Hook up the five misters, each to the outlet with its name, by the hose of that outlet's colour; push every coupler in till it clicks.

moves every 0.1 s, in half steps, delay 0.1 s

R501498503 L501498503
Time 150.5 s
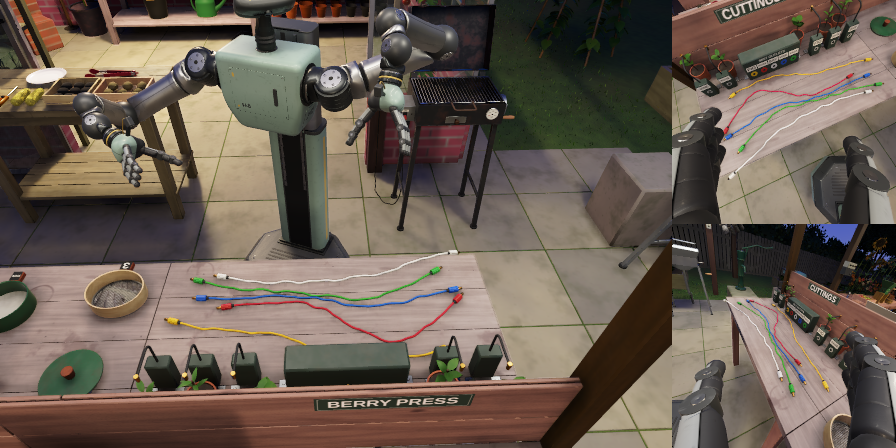C544 R374682498581528448456470415126t500425645i523574647m500574647r477574647e312699600 L526656485480580443411509544126t500576645i523426647m500426647r477426647e580629582

Li500498499r500498499
Li500490495r500490495
Li500486493r500486493
Li500480489r500480489
Li500484491r500484491
Li500487491r500487491
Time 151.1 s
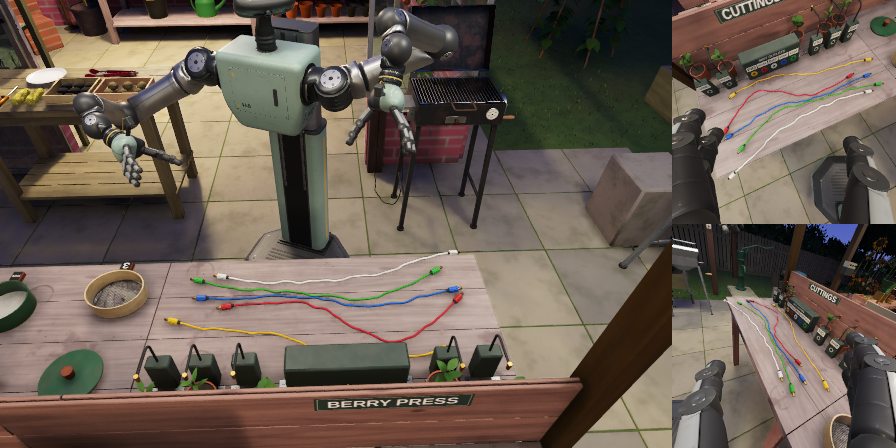C544 R374682498581528448456470415126t500425645i523574647m500574647r477574647e312699600 L526656485480580443411509544126t500576645i523410638m500426647r477410638e580629582

Li500491492r500491492
hold
hold
Ri500503499r500503499
Ri500511495r500511495 Li500499500r500499500
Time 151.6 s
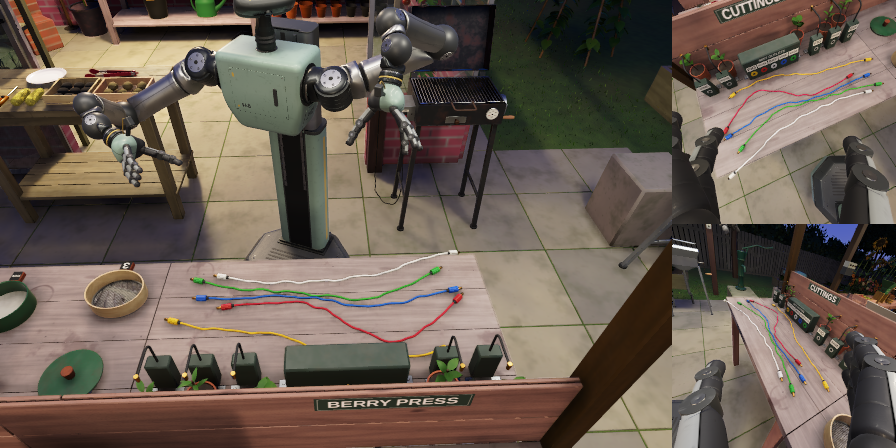C544 R374682498581528448456470415126t500425645i523574647m500574647r477574647e312699600 L526656485480580443411509544126t500576645i523398629m500426647r477398629e580629582

Ri500517491r500517491
Ri500520489r500520489
hold
Ri500513490r500513490
Ri500507494r500507494
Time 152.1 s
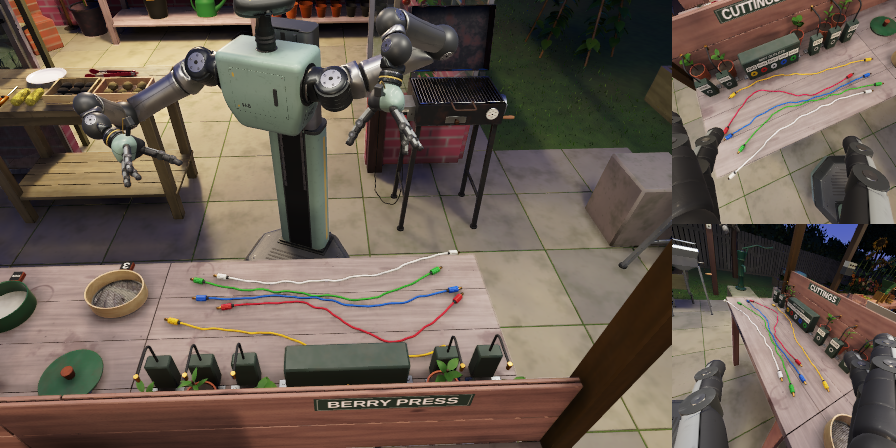C544 R374682498581528448456470415126t500424645i523596635m500574647r477596635e312699600 L526656485480580443411509544126t500576645i523397629m500426647r477397629e580629582

Ri500504497r500504497
hold
R499496502i500504496r500504496 L499496502
R499490502e500490500 L499490502e501490498
R501480503e500480500 L501480503e501480498
R501468503e500470500 L501468503e500470500
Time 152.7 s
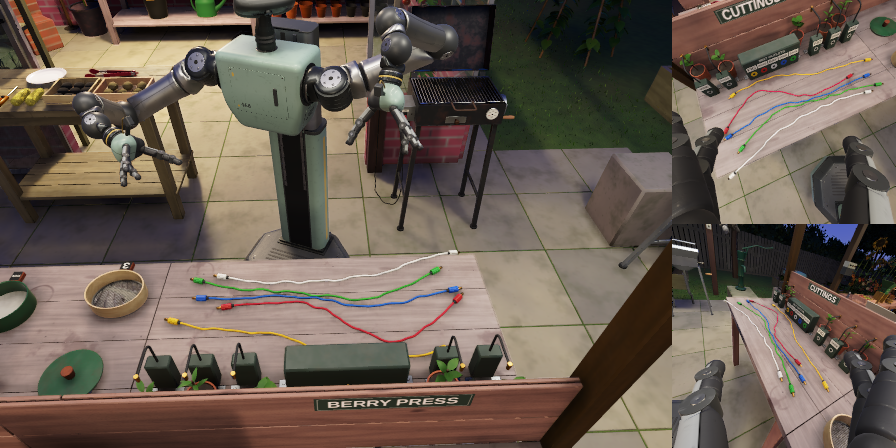C544 R374681498581528448456470415126t500424645i523601630m500574647r477601630e312698600 L526655485480580443411509544126t500576645i523398629m500426647r477398629e579628581

R501460503e499464497 L500460504e498462499
R501452503e500458496 L500452504e498456499
R501450503e500456496 L501450503e499454497
R499452502e499456497 L501454503e499456497
R499456502e500458500 L501456503e499458497
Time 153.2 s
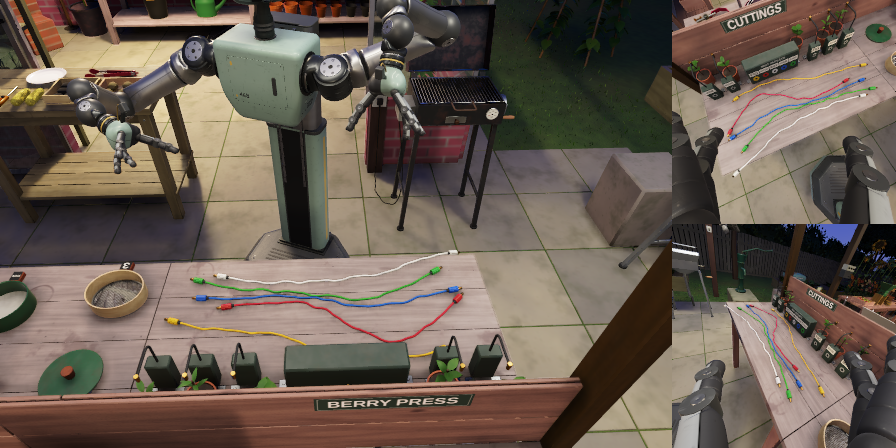C544 R374670498581528448456470415126t500424645i523602629m500574647r477602629e312688599 L526644485480580443411509544126t500576645i523398629m500426647r477398629e579618582

R501460503e500460500 L501458503e500458500
R501458503e500460500 L499458502e500458500
R501458503e500460500 L499460502e501460498
R501460503e501462498 L501460503e501460498
R501460503e500460500 L501460503e501460498
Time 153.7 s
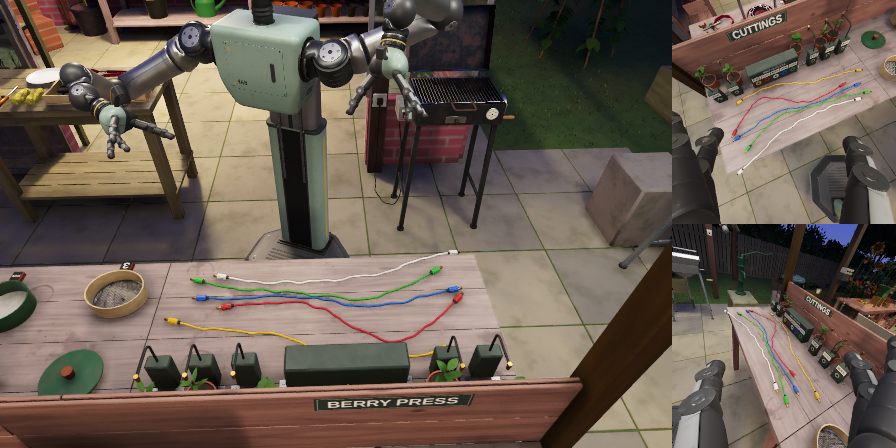C544 R374658498581528448456470415126t500424645i523602629m500574647r477602629e312677599 L526633485480580443411509544126t500576645i523398629m500426647r477398629e579606581

R499460502e500460500 L501460503e501460498
R498458504e500460500 L501458503e501460498
R501456503e501460498 L501456503e499458497
R501460503e501460498 L501458503e501460498
R501458503e500460500 L501458503e501458498
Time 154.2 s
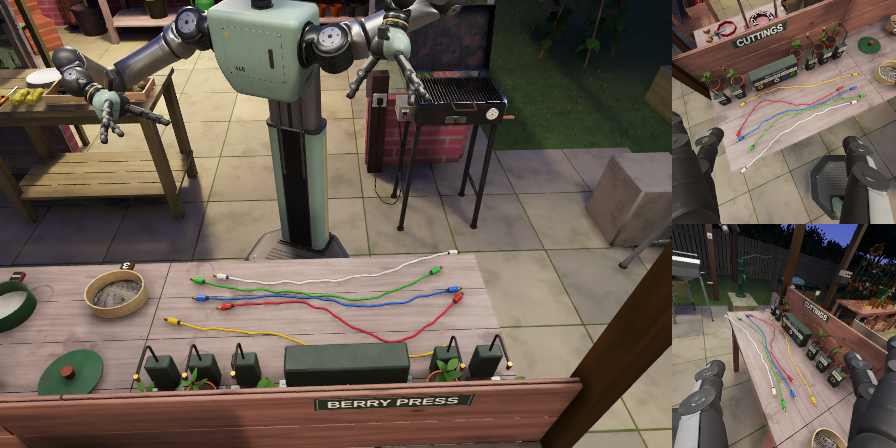C544 R374647498581528448456470415126t500424645i523602629m500574647r477602629e312666599 L526622485480580443411509544126t500576645i523398629m500426647r477398629e579595581

R501456503e500458500 L501458503e500458500
R501458503e500460500 L498458504e500458500
R501460503e500460500 L498460504e501460498
R499460502e500460500 L501458503e501460498
R499460502e500460500 L501460503e501460498
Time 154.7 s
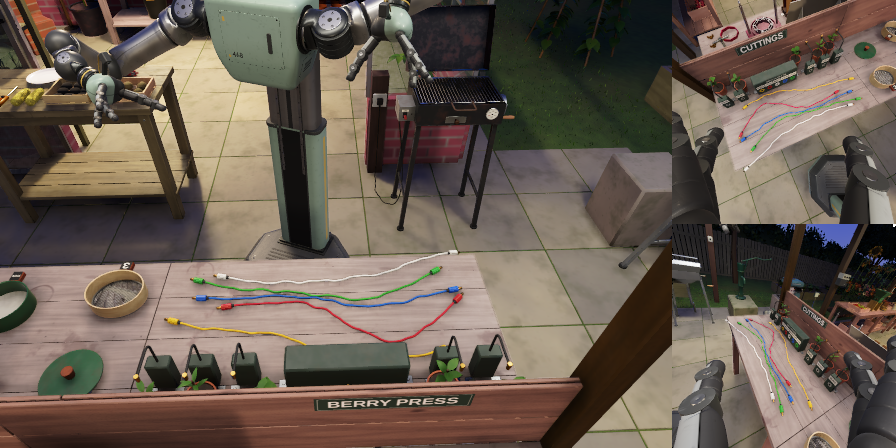C544 R374636498581528448456470415126t500424645i523602629m500574647r477602629e312655599 L526611485480580443411509544126t500576645i523398629m500426647r477398629e579584582

R501458503e501460498 L501458503e501458498
R500456504e501458498 L501458503e501458498
R500460504e502460501 L501462503e501460498
R501470503e503464504 L500470504e503466499
R501482503e501476503 L500480504e501478498
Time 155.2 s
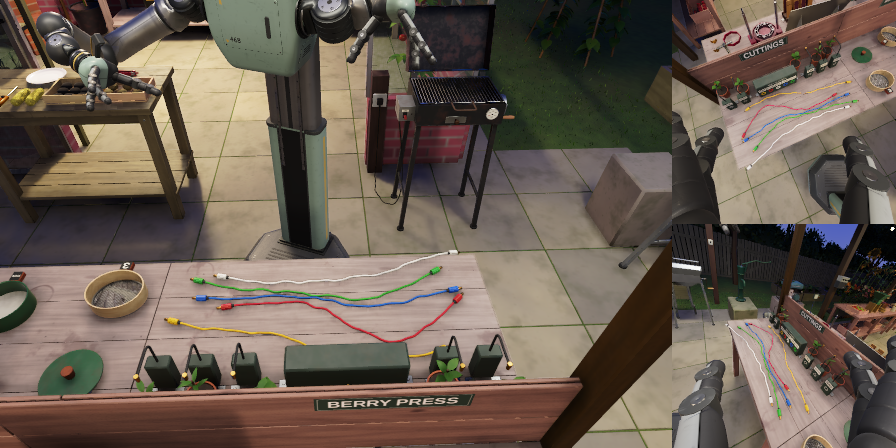C544 R374626498581528448456470415126t500424645i523602629m500574647r477602629e312644599 L526600485480580443411509544126t500576645i523398629m500426647r477398629e579573582

R501492503
L499496502
hold
hold
hold
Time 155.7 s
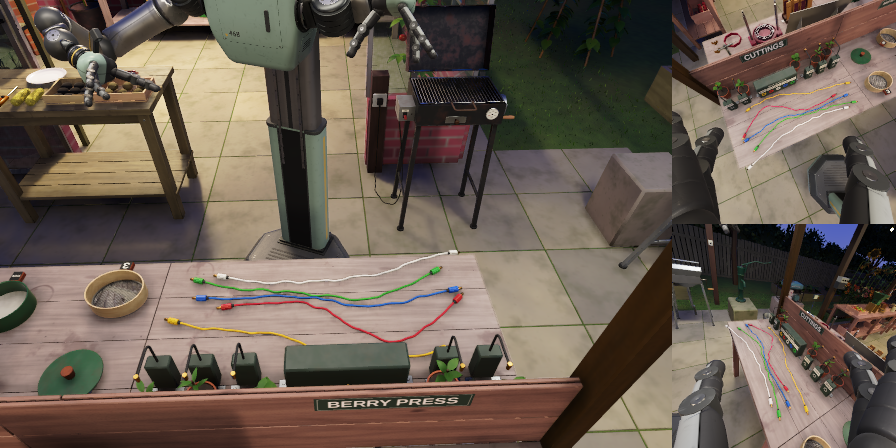C544 R374624498581528448456470415126t500424645i523602629m500574647r477602629e312641600 L526598485480580443411509544126t500576645i523398629m500426647r477398629e580571581

hold
B504504504
B511511513
L504500497 B520521523
B527529532
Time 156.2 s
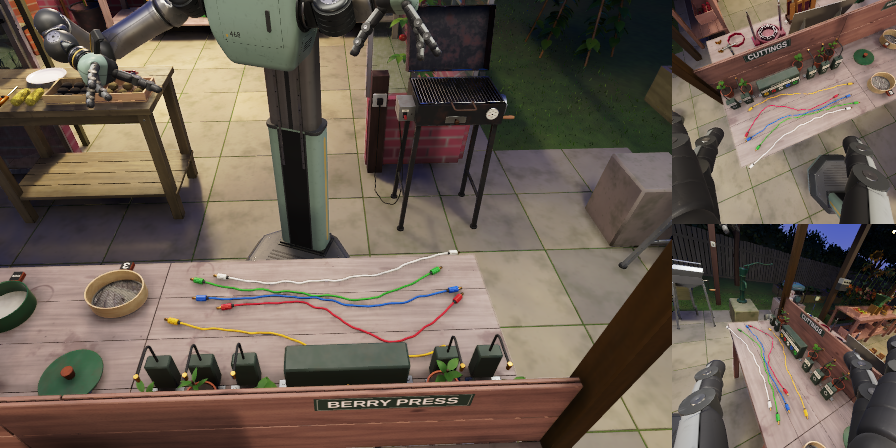C544 R377623494582527450458469414126t500424645i523602629m500574647r477602629e313641595 L529597485482580442410510542126t500576645i523398629m500426647r477398629e581571581

B534537539
B539542545
B542545549
B543548551
B542548551
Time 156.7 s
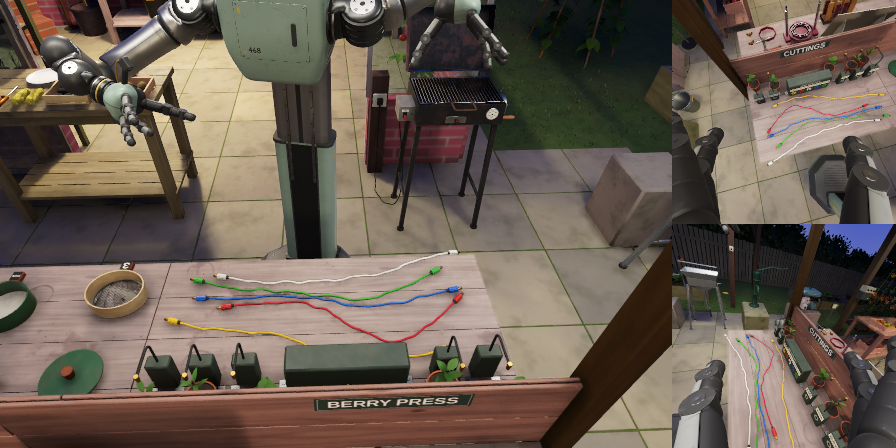C544 R412624455589528464473470409126t500424645i523602629m500574647r477602629e330641550 L564598471491580440404509527126t500576645i523398629m500426647r477398629e597571577

B541546550
B539542547
B534537540
B528531533
B521522525
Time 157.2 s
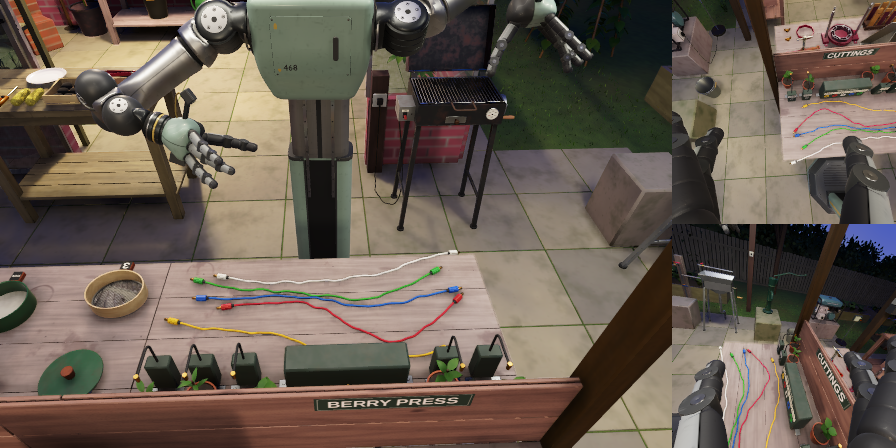C544 R455624424594528480489470405126t500424645i523602629m500574647r477602629e358641502 L602598466501580440401509510126t500576645i523398629m500426647r477398629e615571576

B513513516
hold
hold
hold
hold
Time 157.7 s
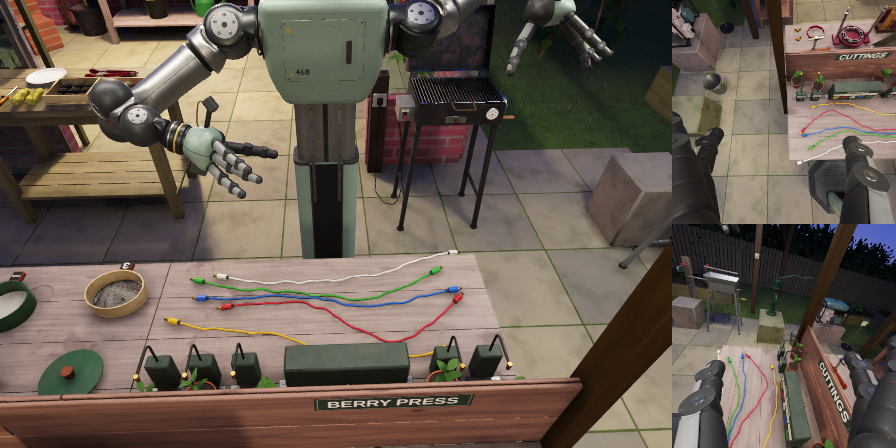C544 R463623420595528484493470405126t500424645i523602629m500574647r477602629e367641490 L608597467504580440401510506126t500576645i523398629m500426647r477398629e620571577

hold
hold
hold
hold
hold
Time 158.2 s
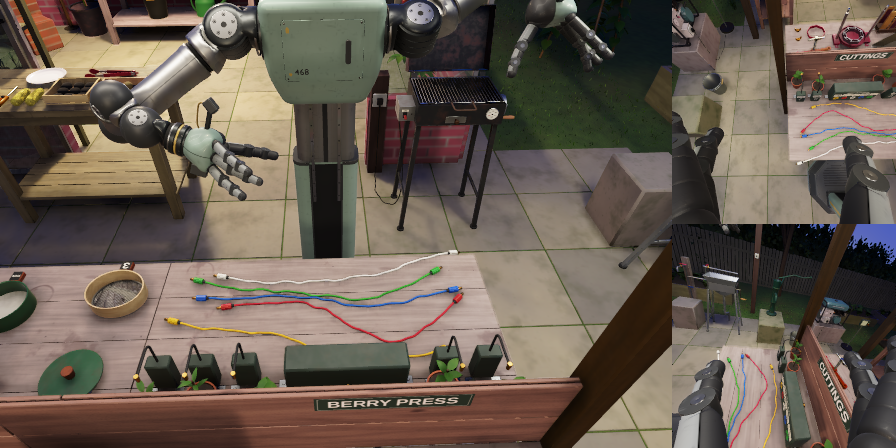C544 R464623419595528484493470405126t500424645i523602629m500574647r477602629e367641489 L609598466504580440401509506126t500576645i523398629m500426647r477398629e621571576

hold
R498510504t500502500m500498500 L496510503t500498500m500502500e498500504
R500520500t500505500m500495500 L500520500t500495500m500506500e496502507
R500516500t500509500m500492500 L502516501t500491500m500509500e497502505
R501504503t500510500m500490500 Lt500490500m500510500
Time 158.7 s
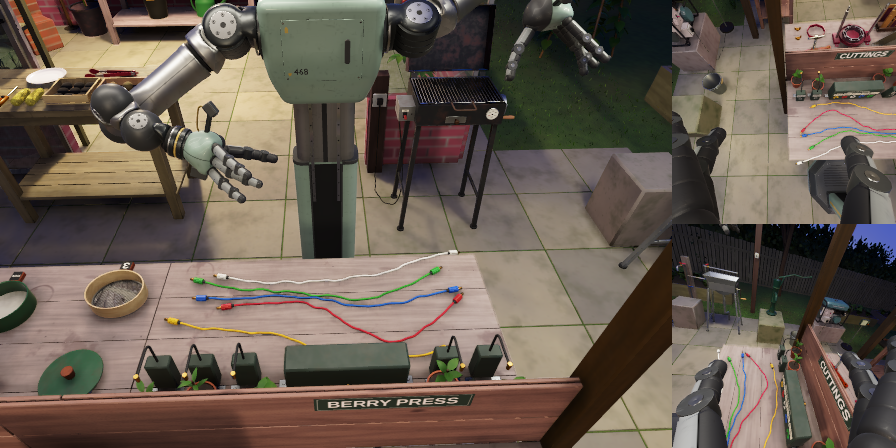C544 R464626419595528484493470405125t500428645i523602629m500570647r477602629e367642490 L608600466504580440401509506125t500572645i523398629m500430647r477398629e620571577

Rt500510500m500489500 Lt500490500m500510500
Rt500509500m500489500 Lt500491500m500511500
Rt500507499m500489499 Lt500493500m500511500
Rt500506499m500489499 Lt500494500m500511500
Rt500506500m500489500 Lt500494499m500511500
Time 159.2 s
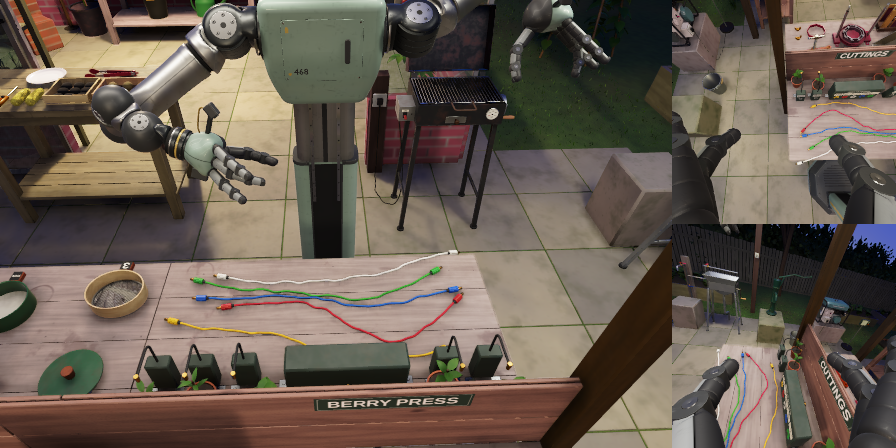C544 R464626419595528484493470405095t500441645i523602629m500554647r477602629e367642490 L608601467504580440401509506096t500559646i523398629m500446647r477398629e620571578

R498498504t500507500m500489500 L500498504t500493499m500511500
Rt500508500m500489500 Lt500492499m500511500
Rt500509500m500488500 Lt500492500m500512500
Rt500509500m500488500 Lt500491500m500512500
Rt500509500m500488500 Lt500491500m500512500
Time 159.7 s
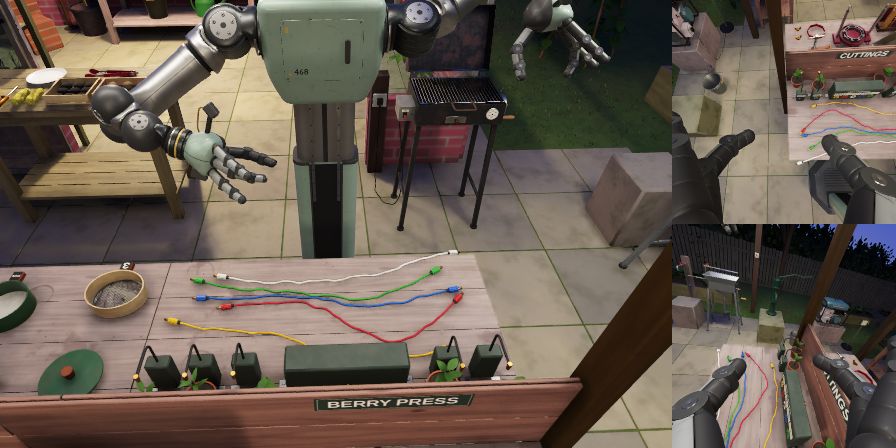C544 R464626419595528484493470405070t500450645i523602629m500538646r477602629e367642491 L609601467504580440401509506071t500550645i523398629m500462647r477398629e620571578

Rt500509500m500488500 Lt500491500m500506500
Rt500509500m500494500 Lt500491500m500505500
Rt500509500m500495500 Lt500491500m500504500
Rt500510500m500496500 Lt500490500
Rt500511499m500497500 L499498502499500502500t500488500
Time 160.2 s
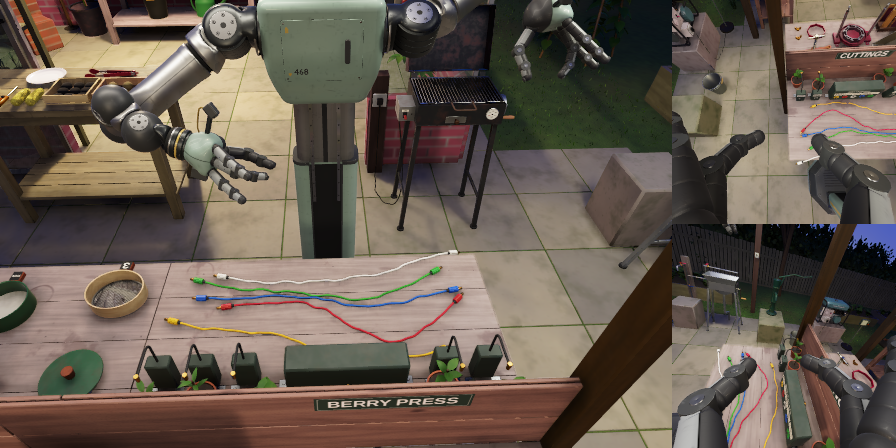C544 R464626419595528484493470405046t500462645i523602629m500526646r477602629e367642491 L609601467504580440401509506049t500538645i523398629m500472647r477398629e620571578

Rt500512499 L501500494499496506500t500497499m500507498
Rt500503499i500500501m500494499r500500501 L502502485499492511500t500490498i500502502m500518495r500502502
Rt500510498i500497503m500483495r500497503 L503506474498490515500t500498500i500500499m500499500r500500499
Rt500501500i500501500m500501500r500501500 L503510465497486521500t500498500m500499501
Rt500502501m500503501 L505514455496480528500t500499501m500490503
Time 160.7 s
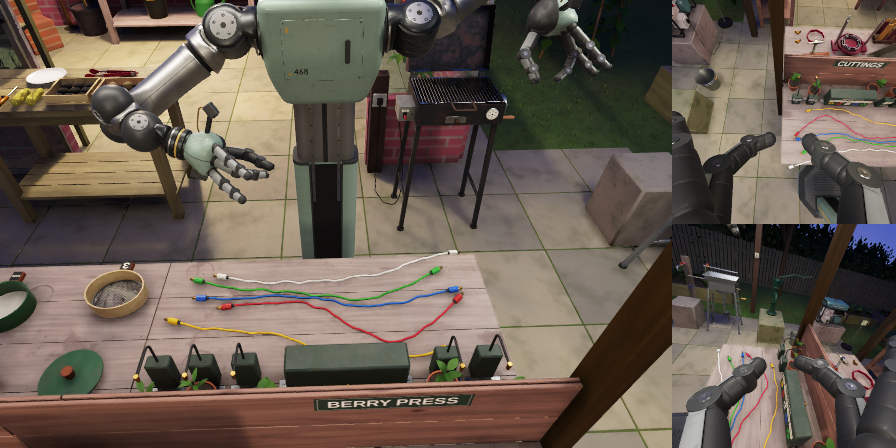C544 R464626419595528484493470405024t500473644i523601630m500515644r477601630e367642491 L609602462500579439400500500030t500529644i523399631m500481645r477399631e622572575

Rt500501501i500501499m500509503r500501499 L504518447496476532500i500496496m500495501r500496496
L503526440498472537500i500496496r500496496e535528441
Rt500502500i500501499r500501499 L504534431499468543500i500496496r500496496e537536433
Ri500503498m500501500r500503498 L504544422502464547500e535540428
L502556417506460551500
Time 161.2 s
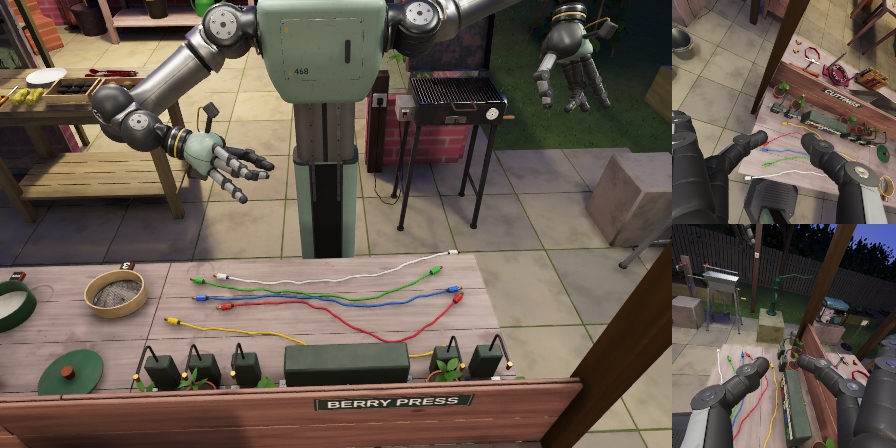C544 R464626419595528484493470405030t500475645i523601631m500522647r477601631e367642491 L610609445489577437409466475036t500528645i523401633m500474647r477401633e630578561

Ri500502498r500502498 L499568415509456553500
L496582416511452554500i500496496r500496496
R498498504 L492596416515448556500
L485610416518446558500
L477626421523442558500r500496496
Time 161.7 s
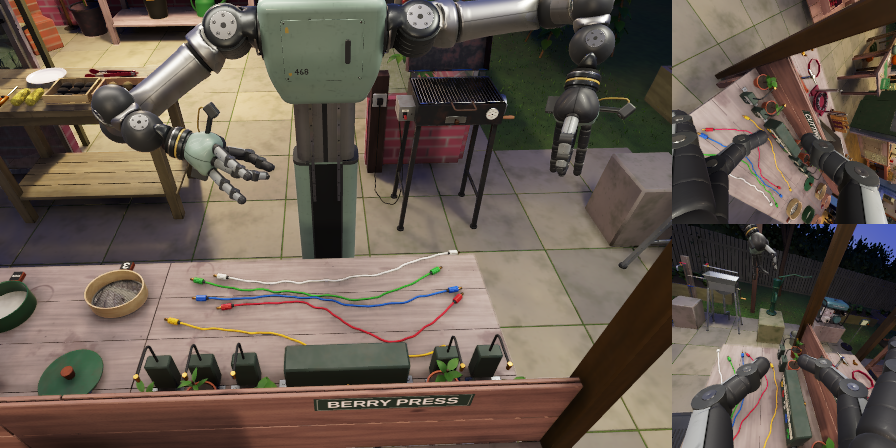C544 R464626419595528484493470405030t500475645i523603629m500523647r477603629e367642491 L609632421477575439456436437036t500528645i523402633m500474647r477402633e637591539

L471642429528440557500i500496496
L462652436532438554500
L455658445533436548500e478588419
L449664456535432544500r500496496
L447656468533432539500i500496496
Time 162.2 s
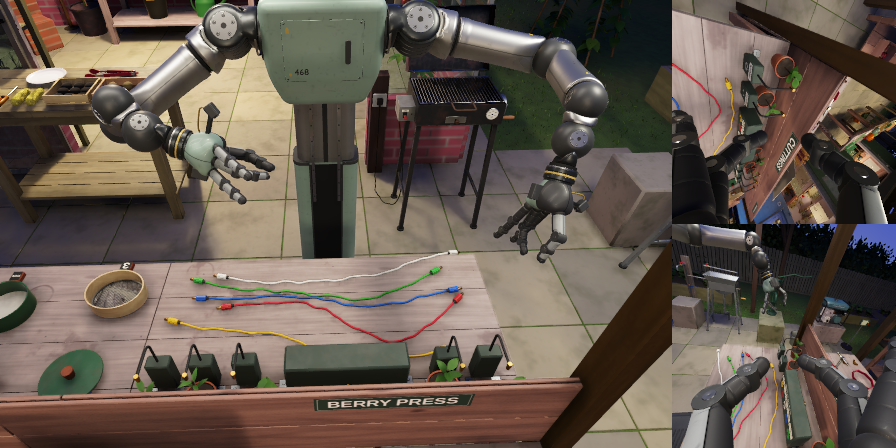C544 R464626419595528484493470405030t500475645i523603629m500523647r477603629e367642491 L599672403472579446530454417036t500528645i523402633m500474647r477402633e635614517

L445654479534432534500
L450640486529432525500
L454626493528432520500r500496496e453568453
L457614499524434515500i500496496e451562457
L463596500519438511500e451556461
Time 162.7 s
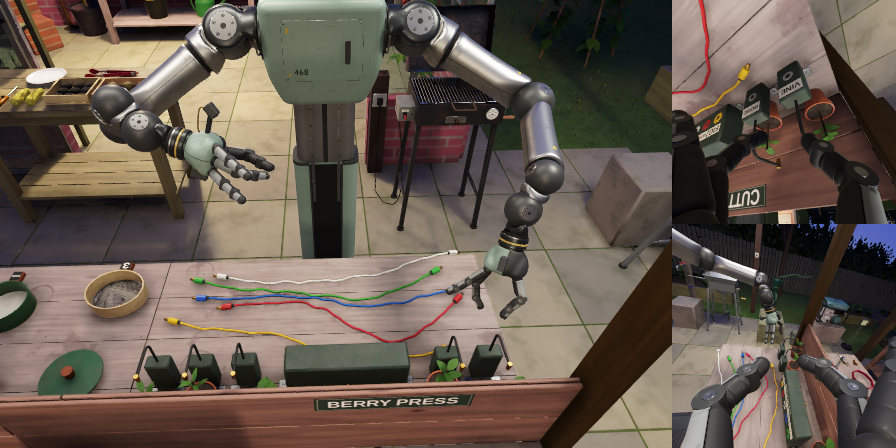C544 R464626419595528484493470405030t500475645i523603629m500523647r477603629e367642491 L586711397481587455584491447036t500528645i523402633m500474647r477402633e624636502

L467584507517442507500e452550467
L469574510513448505500r500496496
L474562511512454502500i500496496
L475552512509458500500
L478542511506464501500
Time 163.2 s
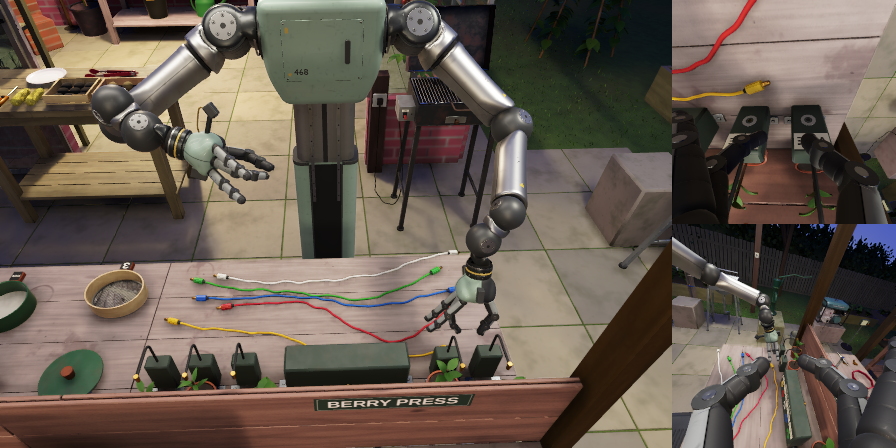C544 R464626419595528484493470405030t500475645i523603629m500523647r477603629e367642491 L578732399497593462600500493036t500528645i523403634m500474647r477403634e612649495

L480536512504470500500r500496497
L484526509503476499500e476514485
L489518508503482499500i500496497
L494508506r500496496
L497502505500496500500
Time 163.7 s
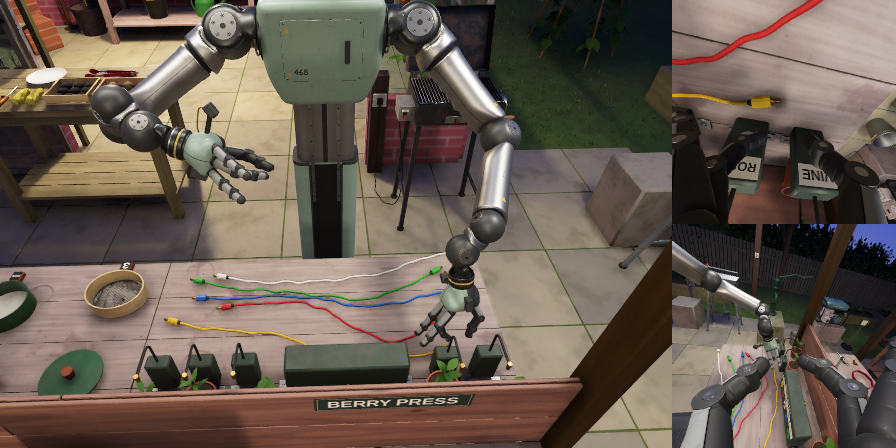C544 R464626419595528484493470405030t500475645i523603629m500523647r477603629e367642491 L574740401506594466599500517036t500528645i523402633m500474647r477401632e605654492

Li500496496r500496497
L499498502500500500500
Li500496497
Lr500499499
hold
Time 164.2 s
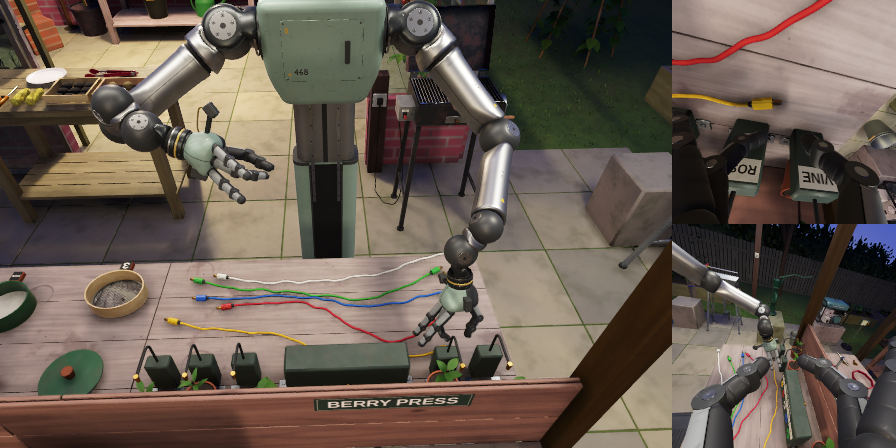C544 R464626419595528484493470405030t500475645i523603629m500523647r477603629e367642491 L574741401506594466598500518036t500528645i523400631m500474647r477397629e605655492

Li500499499
R500502500500502500500
R500508496499504502500
R499518486496508503500
R496528477495512504500e510518503
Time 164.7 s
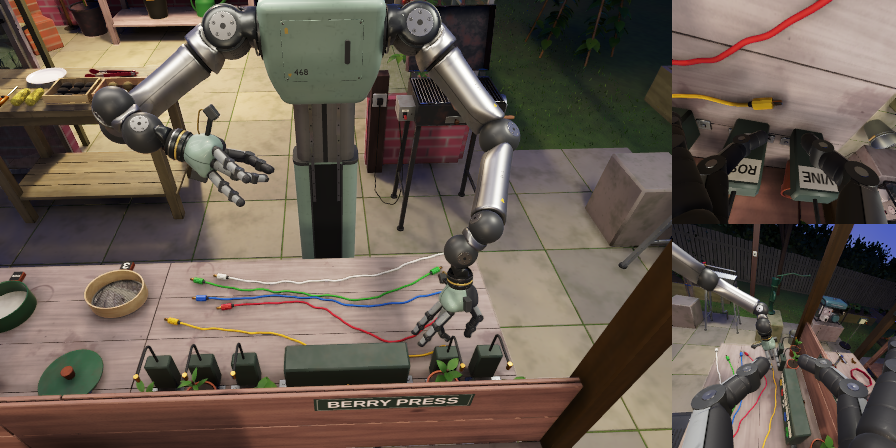C544 R464628418594529482491469405030t500475645i523603629m500523647r477603629e367642491 L574741401506594466598500517036t500528645i523398629m500474647r477398629e605655492

R495538472494516506500e513524505
R492548466492520510500e513528509
R487558461491526511500e513532514
R481568460494528515500e515536518
R474578460495530518500e518538521
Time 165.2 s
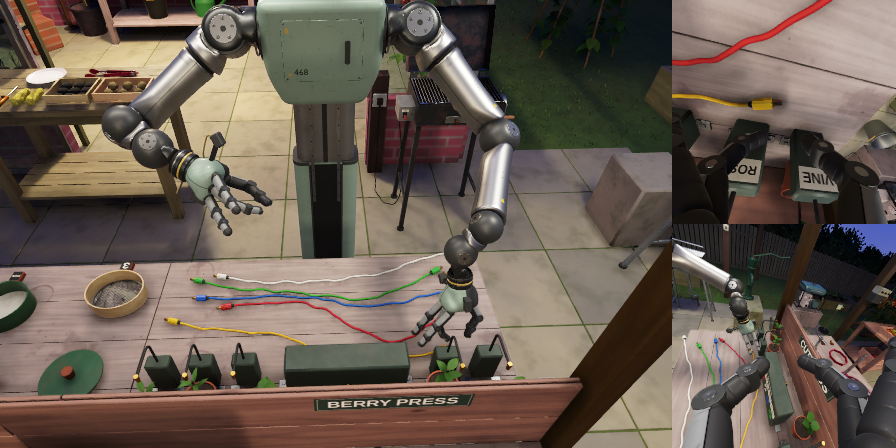C544 R461641408587534463477462410030t500475645i523603629m500523647r477603629e369649494 L574741401506594466598500517036t500528645i523398629m500474647r477398629e605655492

R465588460495534522500e518540526
R456600464497536526500e518542533
R447604473498536529500e521542537
R435614485502538533500e522544542
R426622498507540536500e524544548
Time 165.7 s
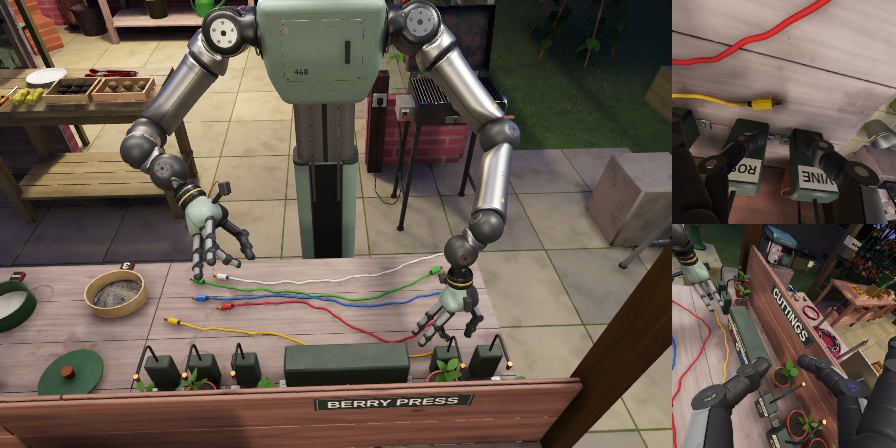C544 R449668397561550439460453422030t500475645i523603629m500523647r477603629e374659502 L574741401506594466598500517036t500528645i523398629m500474647r477398629e605655492

R417624514512538541500e525542550
R421620523511534543500e535546552
R443612525508524543500e555556549
R459610532513516543500e572560547
R469612547520512543500e580556546
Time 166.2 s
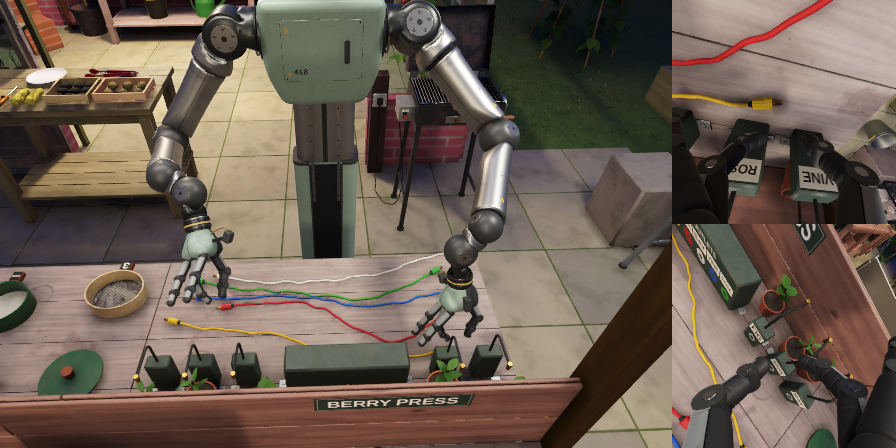C544 R429701401520571432458443429030t500475645i523603629m500523647r477603629e383672517 L574741401506594466598500517036t500528645i523398629m500474647r477398629e605655492

R475618571530510541500e582552550
R478616593539506537500e583544553
R487608610547500531500e581534552
R482592611549498527500e570522543
R440552579544496529500e540512518
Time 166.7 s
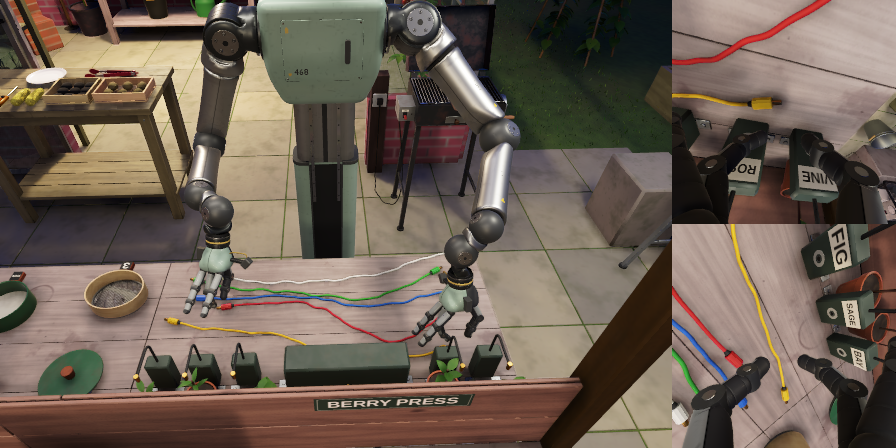C544 R422732424490591460472458413030t500475645i523603629m500523647r477603629e404684532 L574741401506594466598500517036t500528645i523398629m500474647r477398629e605655492

R402518549538496530500e517506494
R394498535534496526500
R407494536532496520500
R426492535529498514500e500500484
R443492533525498509500e498500487
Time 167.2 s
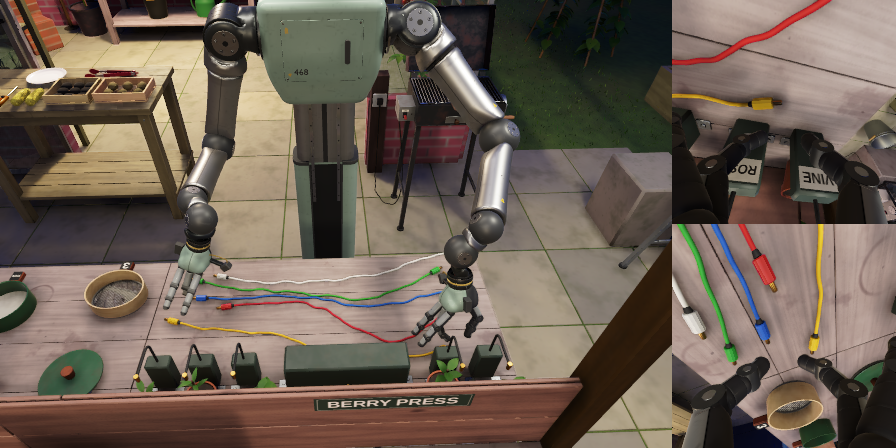C544 R398736438470595491483485403030t500475645i523603629m500523647r477603629e411686533 L574741401506594466598500517036t500528645i523398629m500474647r477398629e605655491

R456492530522498505500e498500487
R469494524516500504500e500498488 L501498503
R480496516510500503500e498498492
R488498509506500501500e497500494
Re498500495
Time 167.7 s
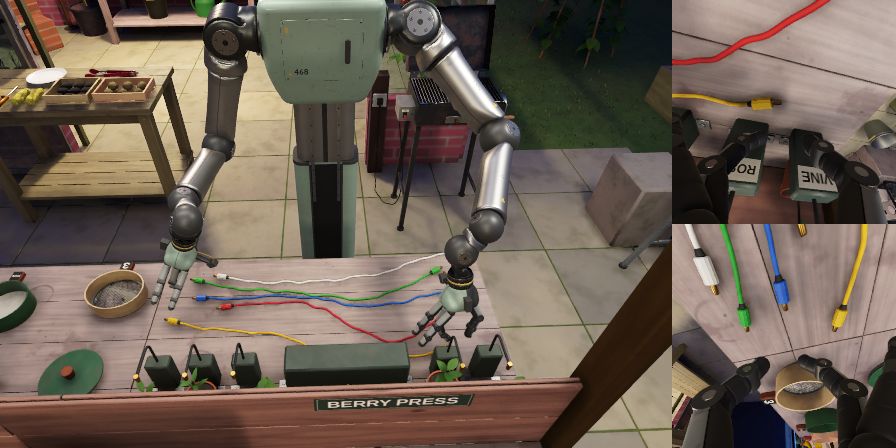C544 R389735445466594505484500401030t500475645i523603629m500523647r477603629e411686531 L574741401506594466598500517036t500528645i523398629m500474647r477398629e605655492

hold
hold
hold
R501502487
R502508471
R502512451
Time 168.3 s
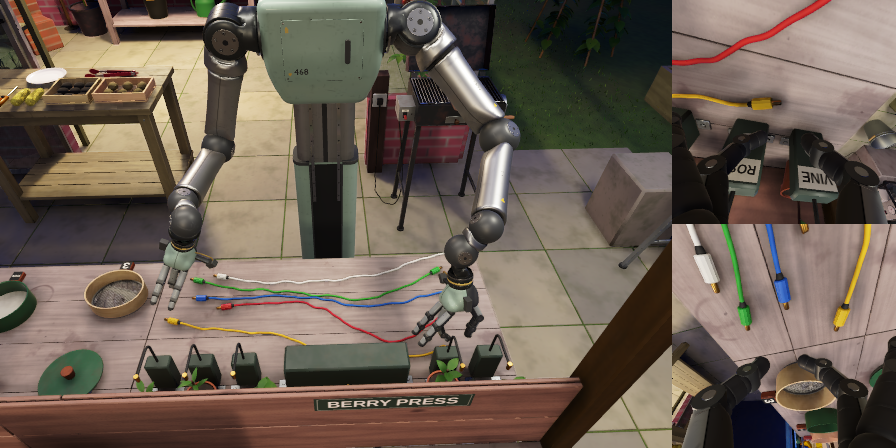C544 R389736444466594506484500401030t500475645i523603629m500523647r477603629e411686530 L574741401506594466598500517036t500528645i523398629m500474647r477398629e605655492

R502516435
R503516429497498501500
R504516434
R504512452
R501506469
